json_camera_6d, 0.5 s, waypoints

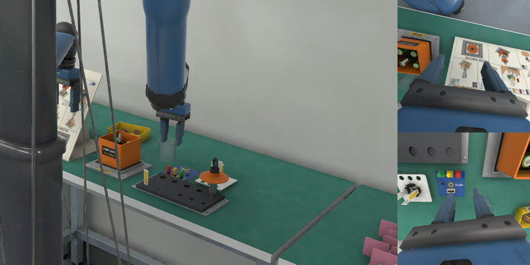R -85 22 1854, -8 94 34, -92 -20 34, 40. L -423 -87 1868, -7 94 34, -82 -25 51, 79. Base. Camera 765, 7 -94 -34
{"right": {"position": [-0.085, 0.022, 1.854], "rotation": [-0.390, 0.286, -0.875, -0.917, -0.205, 0.342], "gripper": 0.040}, "left": {"position": [-0.423, -0.087, 1.868], "rotation": [-0.566, 0.242, -0.788, -0.821, -0.251, 0.512], "gripper": 0.079}, "base": [0.000, 0.000, 0.000]}

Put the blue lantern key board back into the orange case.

{"right": {"position": [-0.038, 0.048, 1.867], "rotation": [-0.565, 0.246, -0.788, -0.822, -0.246, 0.513], "gripper": 0.040}, "left": {"position": [-0.423, -0.087, 1.868], "rotation": [-0.566, 0.241, -0.789, -0.821, -0.251, 0.512], "gripper": 0.079}, "base": [0.000, 0.000, 0.000]}
